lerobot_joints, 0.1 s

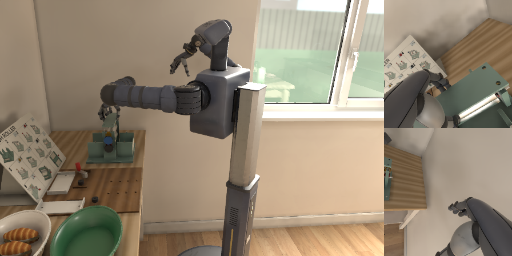R joints 81 73 -43 120 -99 98 -139, 456 -336 417, 0 0 -100, 100 0 0, 96, tips 15 -12 123, 21 106 124, 4 106 125, -13 107 122, -28 104 102. L joints 87 15 -91 80 52 -95 101, 632 70 207, -1 -1 -100, -80 -60 2, 52, tips 15 -14 124, 24 -81 125, 6 -81 125, -10 -43 56, -22 -42 51. Torso joints 815. Base. Camera -498 1188 731, 46 -82 -34, -86 -50 4
{"right_j1.pos": 80.8, "right_j2.pos": 73.1, "right_j3.pos": -42.6, "right_j4.pos": 119.9, "right_j5.pos": -99.3, "right_j6.pos": 98.2, "right_j7.pos": -139.2, "right_grip.pos": 100, "right_thumb_x.pos": 14.9, "right_thumb_y.pos": -12.1, "right_thumb_z.pos": 123.1, "right_index_x.pos": 21.1, "right_index_y.pos": 105.7, "right_index_z.pos": 124.2, "right_middle_x.pos": 3.9, "right_middle_y.pos": 106.3, "right_middle_z.pos": 125.3, "right_ring_x.pos": -12.5, "right_ring_y.pos": 106.7, "right_ring_z.pos": 121.6, "right_little_x.pos": -28.1, "right_little_y.pos": 104.4, "right_little_z.pos": 102.2, "left_j1.pos": 87.1, "left_j2.pos": 15.2, "left_j3.pos": -91.4, "left_j4.pos": 80.1, "left_j5.pos": 52.3, "left_j6.pos": -95.0, "left_j7.pos": 101.1, "left_grip.pos": 54, "left_thumb_x.pos": 14.9, "left_thumb_y.pos": -14.1, "left_thumb_z.pos": 124.4, "left_index_x.pos": 23.7, "left_index_y.pos": -81.3, "left_index_z.pos": 125.2, "left_middle_x.pos": 6.0, "left_middle_y.pos": -81.4, "left_middle_z.pos": 124.9, "left_ring_x.pos": -10.0, "left_ring_y.pos": -42.5, "left_ring_z.pos": 56.0, "left_little_x.pos": -21.8, "left_little_y.pos": -41.6, "left_little_z.pos": 51.0, "t1.pos": 814.9, "forward.pos": 0.0, "left.pos": 0.0, "turn_left.pos": 0.0}

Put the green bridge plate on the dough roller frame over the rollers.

{"right_j1.pos": 80.8, "right_j2.pos": 73.1, "right_j3.pos": -42.6, "right_j4.pos": 120.0, "right_j5.pos": -99.3, "right_j6.pos": 98.2, "right_j7.pos": -139.1, "right_grip.pos": 100, "right_thumb_x.pos": 14.9, "right_thumb_y.pos": -12.0, "right_thumb_z.pos": 123.1, "right_index_x.pos": 21.1, "right_index_y.pos": 105.6, "right_index_z.pos": 124.3, "right_middle_x.pos": 3.9, "right_middle_y.pos": 106.3, "right_middle_z.pos": 125.3, "right_ring_x.pos": -12.6, "right_ring_y.pos": 106.7, "right_ring_z.pos": 121.6, "right_little_x.pos": -28.2, "right_little_y.pos": 104.3, "right_little_z.pos": 102.2, "left_j1.pos": 86.2, "left_j2.pos": 15.2, "left_j3.pos": -91.7, "left_j4.pos": 80.0, "left_j5.pos": 51.6, "left_j6.pos": -94.4, "left_j7.pos": 101.5, "left_grip.pos": 39, "left_thumb_x.pos": 16.3, "left_thumb_y.pos": -40.9, "left_thumb_z.pos": 118.5, "left_index_x.pos": 22.7, "left_index_y.pos": -67.0, "left_index_z.pos": 123.3, "left_middle_x.pos": 6.4, "left_middle_y.pos": -68.1, "left_middle_z.pos": 121.9, "left_ring_x.pos": -10.5, "left_ring_y.pos": -42.0, "left_ring_z.pos": 56.1, "left_little_x.pos": -21.4, "left_little_y.pos": -41.6, "left_little_z.pos": 51.0, "t1.pos": 815.0, "forward.pos": -0.1, "left.pos": 0.0, "turn_left.pos": 0.0}
